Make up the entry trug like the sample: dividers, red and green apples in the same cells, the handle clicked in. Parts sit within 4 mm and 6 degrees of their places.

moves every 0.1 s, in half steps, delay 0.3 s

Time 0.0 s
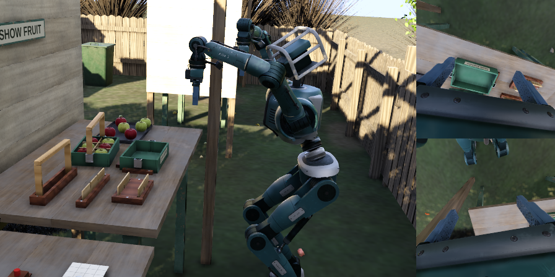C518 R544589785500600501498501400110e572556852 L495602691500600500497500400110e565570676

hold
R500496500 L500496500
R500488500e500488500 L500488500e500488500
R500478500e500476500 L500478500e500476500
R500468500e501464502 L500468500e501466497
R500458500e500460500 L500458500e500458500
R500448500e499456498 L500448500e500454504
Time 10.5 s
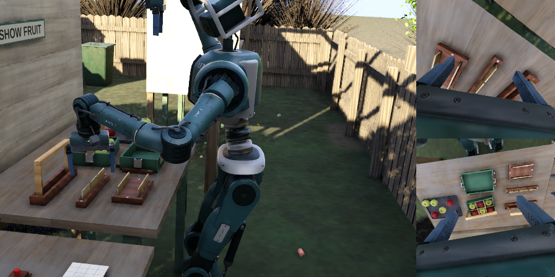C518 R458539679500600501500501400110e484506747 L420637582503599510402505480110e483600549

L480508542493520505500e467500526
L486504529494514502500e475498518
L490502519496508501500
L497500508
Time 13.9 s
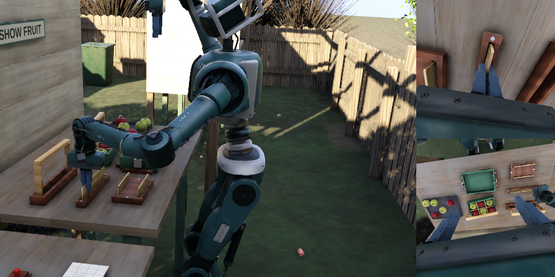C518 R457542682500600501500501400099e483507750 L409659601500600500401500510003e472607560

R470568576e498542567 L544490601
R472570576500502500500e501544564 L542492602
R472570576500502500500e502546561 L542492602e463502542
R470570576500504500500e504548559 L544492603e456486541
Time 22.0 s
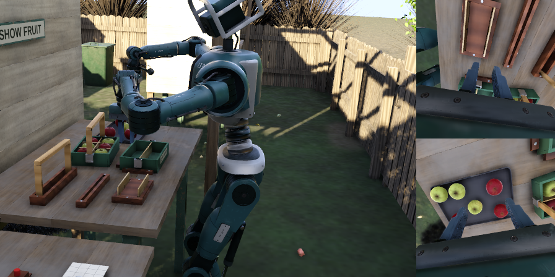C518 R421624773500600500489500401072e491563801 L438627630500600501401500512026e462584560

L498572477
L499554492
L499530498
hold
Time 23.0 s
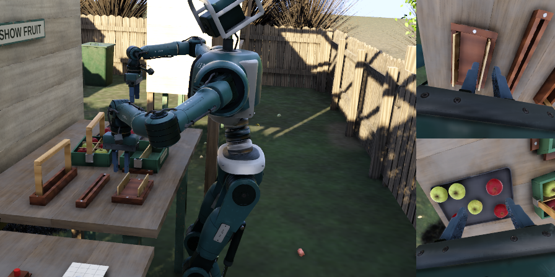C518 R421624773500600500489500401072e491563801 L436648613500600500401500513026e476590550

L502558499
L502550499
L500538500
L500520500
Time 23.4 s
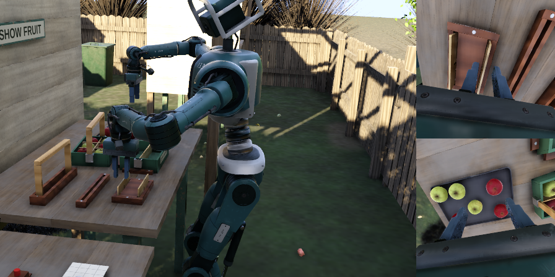C518 R421624773500600500489500401072e491563801 L436655613500600500401500511026e476592550

L500506500
hold
hold
L500500500500500500474
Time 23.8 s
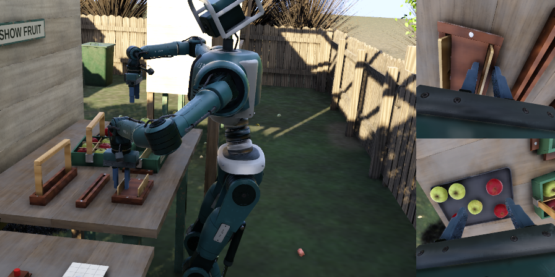C518 R421624773500600500489500401072e491563801 L436663613500600500401500511026e476596551

hold
hold
hold
hold
hold
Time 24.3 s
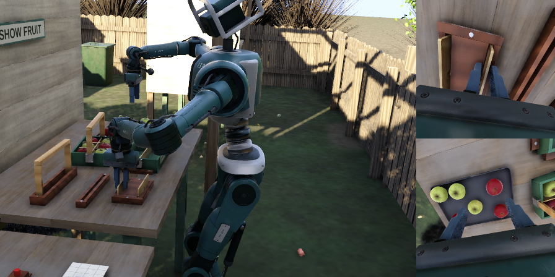C518 R421624773500600500489500401072e491563801 L436663613500600500401500511013e476596551

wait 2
L500482500
L501462502
L502442510500494500500
L504438526500486500500
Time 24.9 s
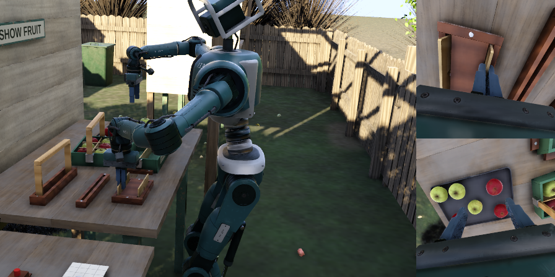C518 R421624773500600500489500401072e491563801 L436663613500600500401500511003e476596551

L510452558500472500500
L515476589499458498500
L518490602499450498500
L520492606500448500500e435528575
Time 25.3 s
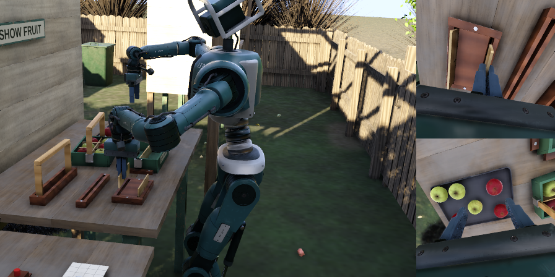C518 R421624773500600500489500401072e491563801 L436653616499600500400499506003e475593551

L520492606501446502500e438526582
L518492607500446500500e442526589
L518494607502446499500
L520492606502448499500
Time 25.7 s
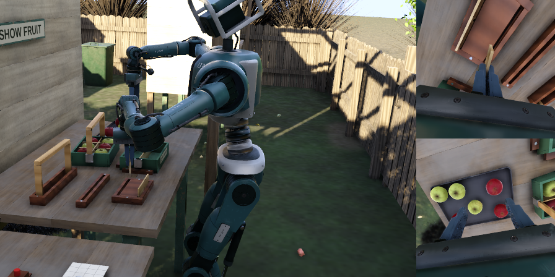C518 R421624773500600500489500401072e491563801 L440649636500600499404500473003e462598564

L519492604500448500500e457500598
L519492604501448502500e462492601
L519492604501448502500e468486600
L519492604500448500500e475486602
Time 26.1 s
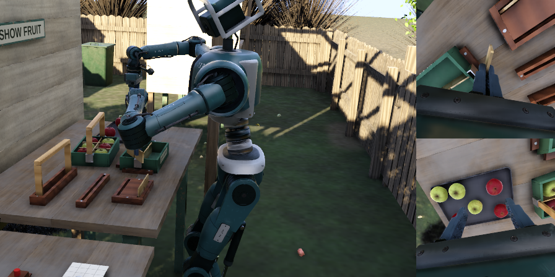C518 R421624773500600500489500401072e491563801 L444647658500600500421500438003e451604585

L518492602502448499500e486492602
L518494602503448501500
L518494596501452502500
L516498584500458500500e506488581
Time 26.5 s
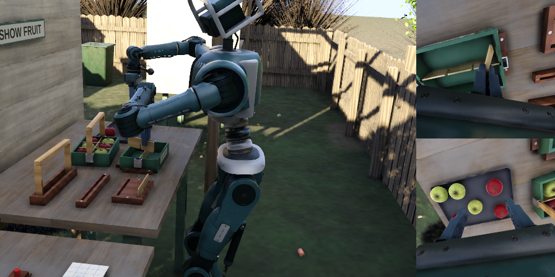C518 R421624773500600500489500401072e491562801 L448645681500600499450499413003e444601607

L510512558502470499500e503484552
L505526528503484501500e502494523
L502522510
hold
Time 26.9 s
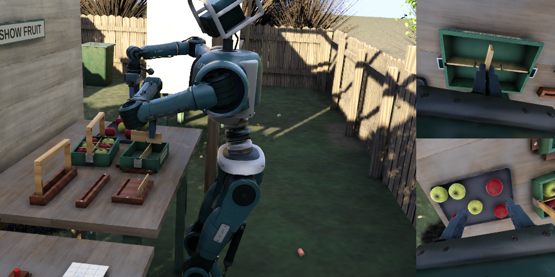C518 R421624773500600500489500401072e491563801 L451644699500600499479499402003e444600628

hold
hold
L499504498
L499510498
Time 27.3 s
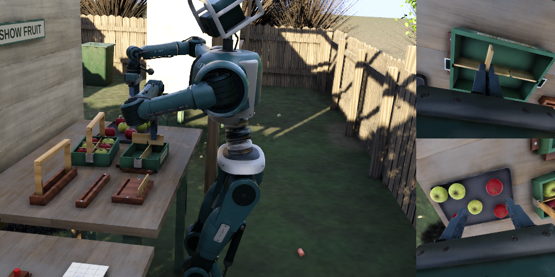C518 R421624773500600500489500401072e491563801 L452648705500600500490500401003e445600631

L499512498
L499514498
L500520500
L500528500
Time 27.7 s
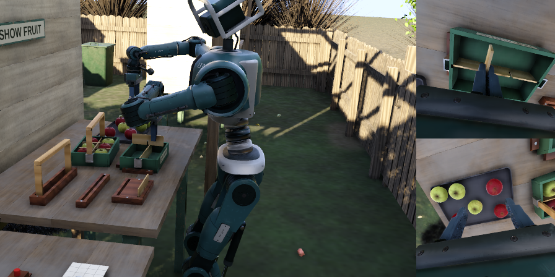C518 R421624773500600500489500401072e491563801 L452650705500600500490500401003e445600630

L500530500
L500528500
L500526500
L500524500
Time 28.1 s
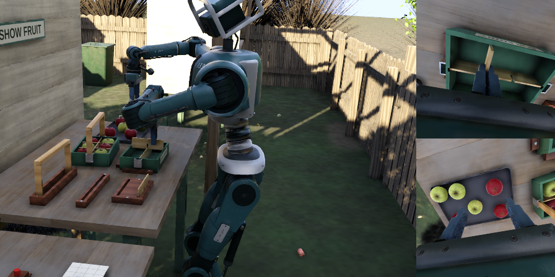C518 R421624773500600500489500401072e491563801 L452654704500600500490500401003e446602630

L500522500
L500520500
L500518500
L500514500
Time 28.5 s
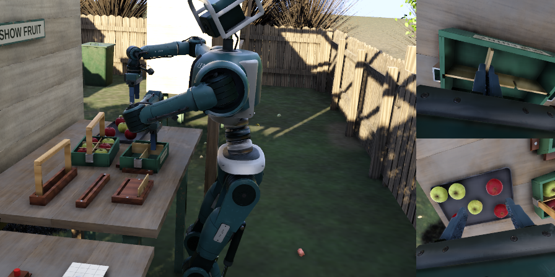C518 R421624773500600500489500401072e491563801 L452659704500600500490500401003e447605630

hold
L500502500
hold
hold
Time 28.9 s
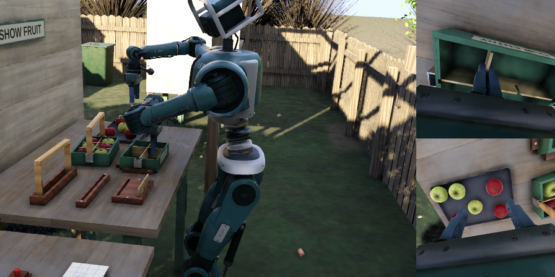C518 R421624773500600500489500401072e491563801 L452663704500600500490500401003e447607630

L500500500500500500513
hold
hold
hold
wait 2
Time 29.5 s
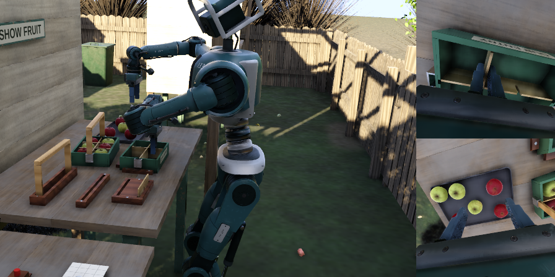C518 R421624773500600500489500401072e491563801 L452663704500600500490500401014e447607630

L500478500500500500510
L499454498
L497430488500506500500
L494418472500514500500
L489426444500528500500e476456449
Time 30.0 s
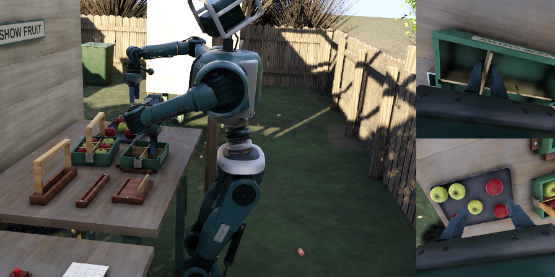C518 R421624773500600500489500401072e491563801 L452662704500600500490500401017e447606630

L482444417499540498500
L480460398497548499500
L481470391498552501500
L489478388500554500500
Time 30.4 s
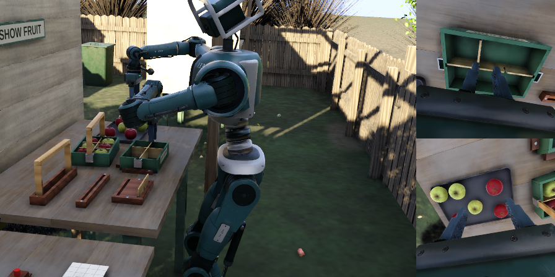C518 R421624773500600500489500401072e491563801 L451646698500600500479500402026e443599624

L495484388499554498500
L499488387497556499500
L502492385497556499500
L508496388499556498500
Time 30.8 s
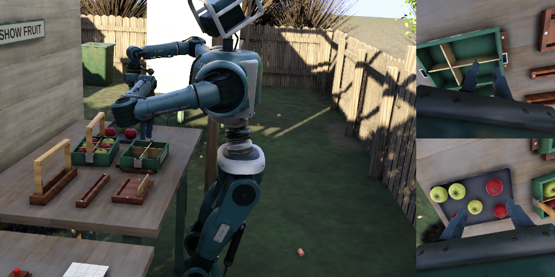C518 R421624773500600500489500401072e491563801 L447639676499600501445500416026e442594602

L511498386499556498500
L513500385500556500500
L516502386500554500500
L517502388500554500500
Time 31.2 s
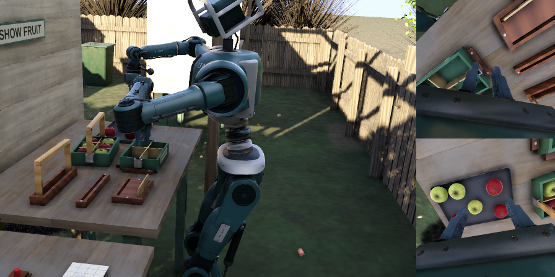C518 R421624773500600500489500401072e491563801 L448637652500600500416500445026e450590578

L515504389498554501500e603466412
L512524405497548499500e595476431
L510544425497538499500
L506552455500524500500
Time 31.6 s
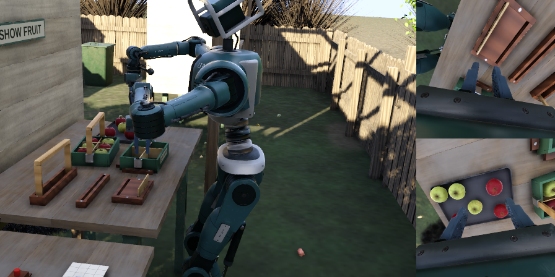C518 R421624773500600500489500401072e491563801 L451637628500600501402500482026e468586555

L503548480500510500500
L500530496
hold
hold
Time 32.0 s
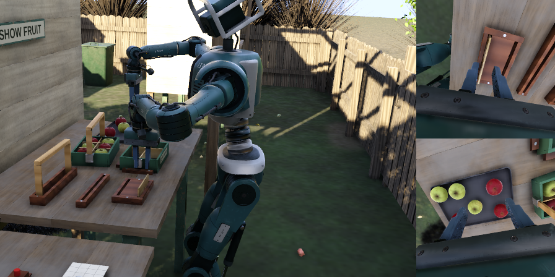C518 R421624773500600500489500401072e491563801 L453644612500600500401500510026e485583544

hold
L498518501
L497538499500498500500
L499552498
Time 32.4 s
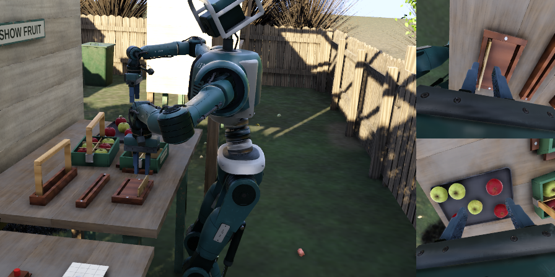C518 R421624773500600500489500401072e491563801 L453648611500600500401500511026e485585544

L500556500
L500550500
L500538500
L500520500
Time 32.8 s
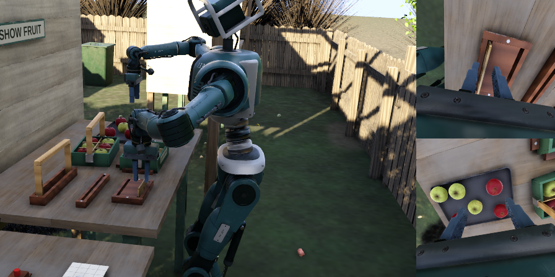C518 R421624773500600500489500401072e491563801 L453656611500600500401500510026e485587544

hold
hold
L500500500500500500474
hold
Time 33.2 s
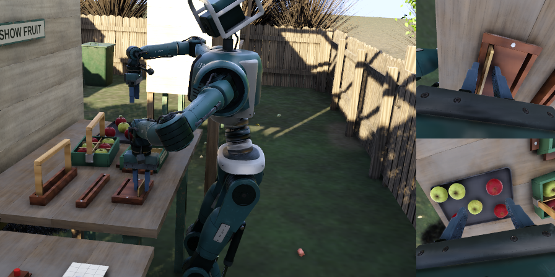C518 R421624773500600500489500401072e491563801 L453663611500600500401500510026e484590545

hold
hold
hold
hold
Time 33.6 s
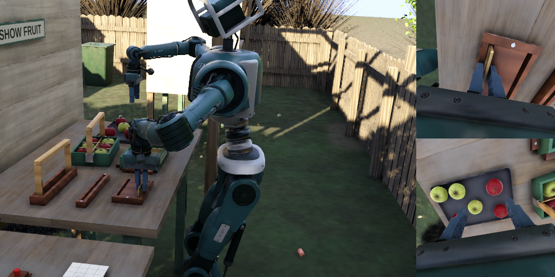C518 R421624773500600500489500401072e491563801 L453663611500600500401500510007e484590545

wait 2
L500480500
L499460503
L500440515500492500500
L500436532500480500500
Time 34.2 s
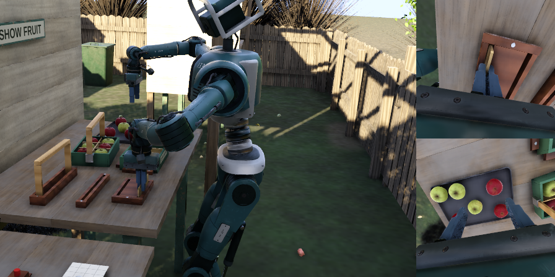C518 R421624773500600500489500401072e491563801 L453663611500600500401500510003e484590545

L498454561500464500500
L496478583500452500500e420520553
L497490596500444500500
L497492598500442500500
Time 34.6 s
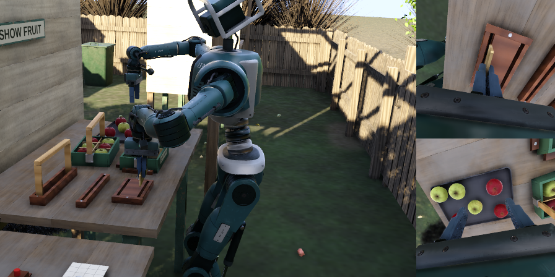C518 R421624773500600500489500401072e491563801 L453651616500600500400500500003e482588546

L497492598500442500500
L497492598500442500500
L497492598500440500500
L497492598500442500500
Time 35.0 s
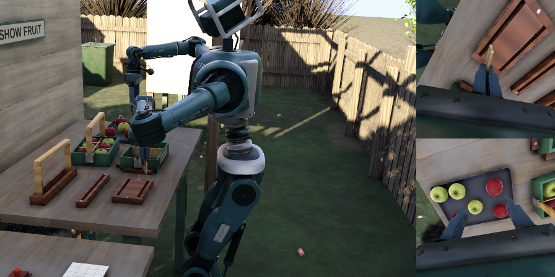C518 R421624773500600500489500401072e491563801 L452648636500600500408500461003e465594559

L497492598501442502500
L497492598503442501500e464512600
L497492596503442501500e466494595
L496490594500442500500e470484593
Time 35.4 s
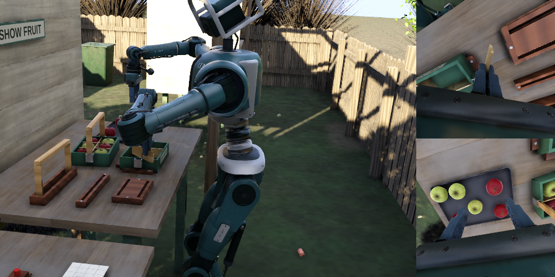C518 R421624773500600500489500401072e491563801 L452647657500600499432500427003e452600580

L497492591500446500500e480490592
L499496580502452499500
L498512555503466501500
L499526530501480502500
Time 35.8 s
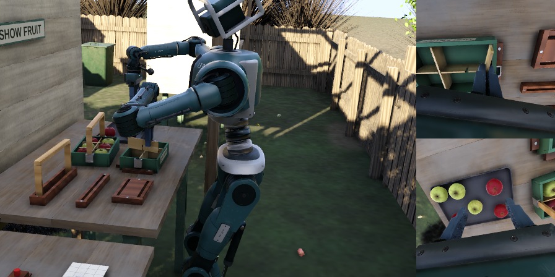C518 R421624773500600500489500401072e491563801 L451645674500600499463499407003e444600601

L499524513
hold
hold
hold
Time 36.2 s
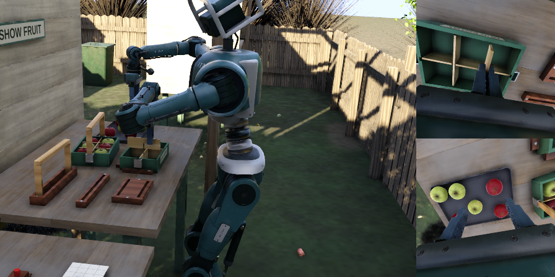C518 R421624773500600500489500401072e491562801 L451648687500600500489500401003e444602613

hold
L499504496500498500500
L498508494
L500510496
L502512499
L500520500
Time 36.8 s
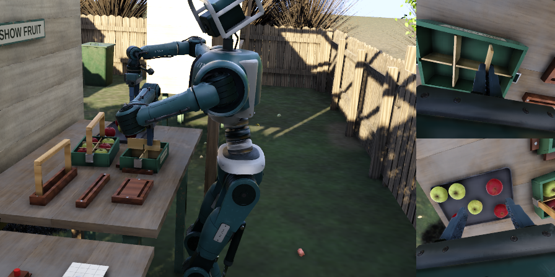C518 R421624773500600500489500401072e491562801 L450649687500600500490500401003e444602613

L500528500
L500530500
L500528500
L500526500
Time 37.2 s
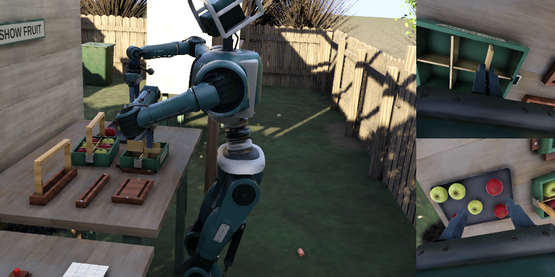C518 R421624773500600500489500401072e491562801 L451651687500600500490500400003e445604613

L500526500
L500522500
L500520500
L500518500
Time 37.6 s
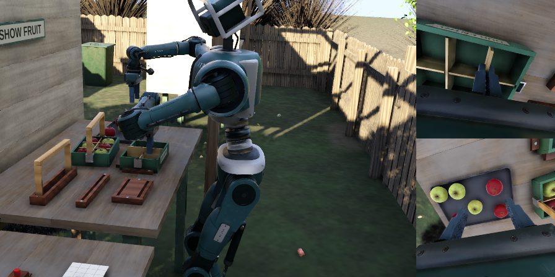C518 R421624773500600500489500401072e491562801 L450658687500600500490500400003e446607612

L500514500
hold
L500502500
hold
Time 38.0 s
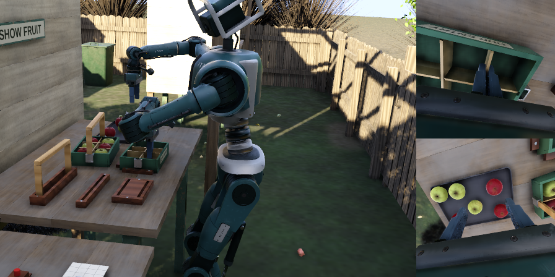C518 R421624773500600500489500401072e491562801 L450662687500600500490500400003e447609612

hold
L500500500500500500513
hold
hold
hold
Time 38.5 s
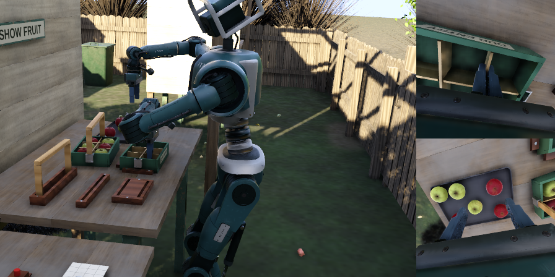C518 R421624773500600500489500401072e491562801 L450663687500600500490500400003e447609612

hold
hold
hold
hold
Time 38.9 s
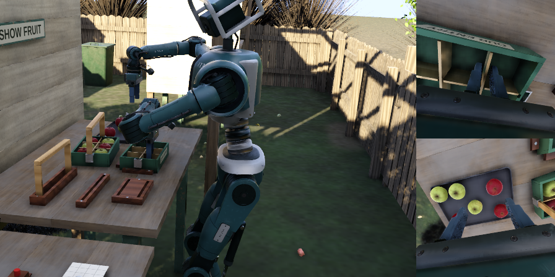C518 R421624773500600500489500401072e491562801 L450663687500600500490500400016e447609612

R498516494 L500478500500500500530
R496534489 L498452501
R492550486 L494428496500504500500
R491560482 L487412490500508500500e479452495
R491566482 L472406479500516500500
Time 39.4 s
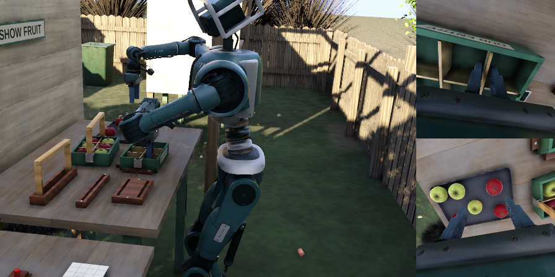C518 R421625772500600500489500401072e490563801 L451661687500600500490500400016e447608612

R492564484 L456408465499526498500e478426470
R494554490 L441422452499536498500e482418453
R498542494 L429434444500544500500
R499522498 L423446440500548500500
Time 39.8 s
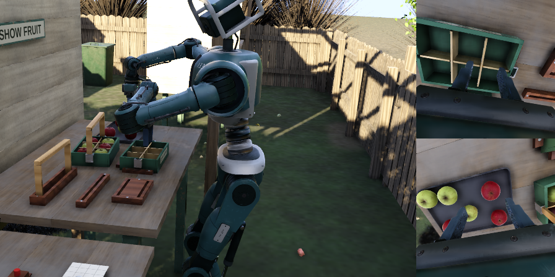C518 R419637769501600500489500401072e486565799 L447644685499600500484500401046e443599611

L419452435500550500500
L416460434500552500500
L416466432498554501500
L414474433498554501500
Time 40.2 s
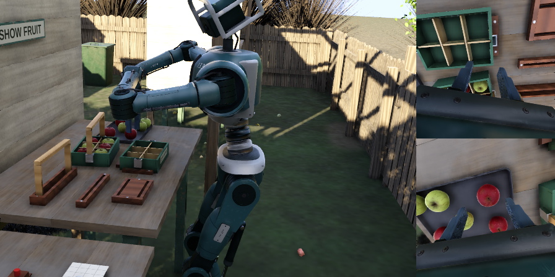C518 R418646767501600500489500401072e483567798 L433629673500600500455500411046e441586600

L411478432500556500500
L410484430500558500500
L410488428500558500500
L410494430498556501500
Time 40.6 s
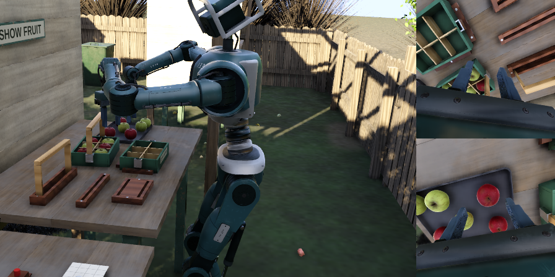C518 R418646767500600500489500401072e483567798 L415622659500600500425500434046e442580591

L410498430499556503500
L416500434501554502500
L423502440501548502500
L439504453498540501500
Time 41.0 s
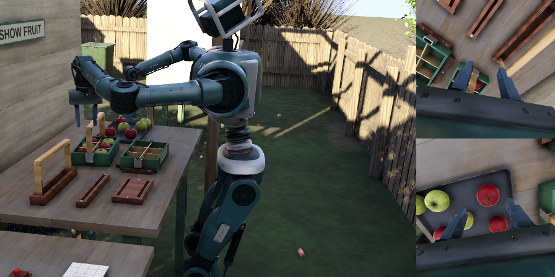C518 R418646767500600500489500401072e483567798 L396619644501600500405501469046e443577588

L456504465498530501500
L476502483499516503500
L492502495499506503500
hold
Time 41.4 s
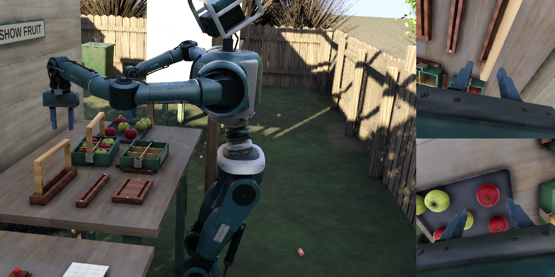C518 R418646767500600500489500401072e483567798 L380619631501600501400501503046e442575591

L500500500
R500504500
R497520497 L500500500
R493538494
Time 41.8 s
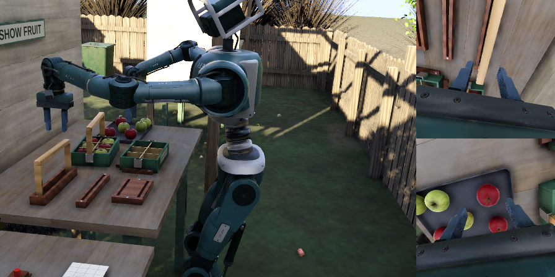C518 R418646767500600500489500401072e483567798 L377619629500600500401500511046e442575592

R493556494
R497562497
R500556500
R500540500
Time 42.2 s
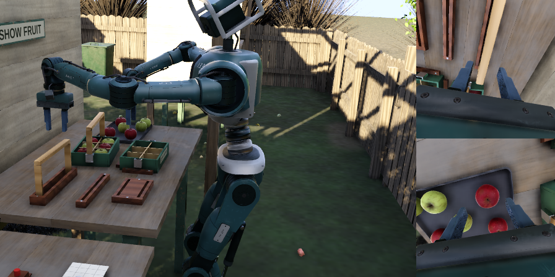C518 R418649767500600500489500401072e481568797 L377619629500600500401500511046e442575592

R500522500
R500508500
hold
hold
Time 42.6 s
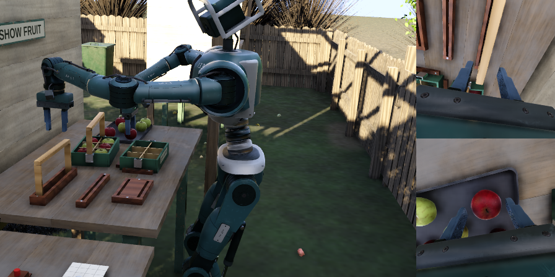C518 R417661766500600500489500401072e477572796 L377619629500600500401500511046e442575592

R500500500500500500480
hold
hold
hold
hold
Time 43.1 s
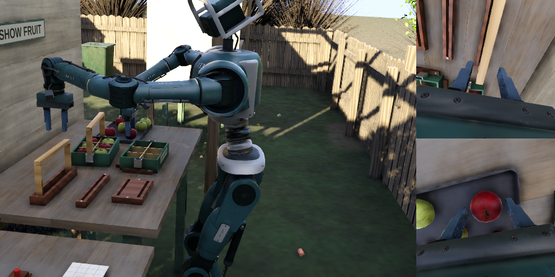C518 R417663766500600500489500401071e477572795 L377619629500600500401500511046e442575592

hold
R500498500500500500496
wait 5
R500484500
R499464498
R503446486
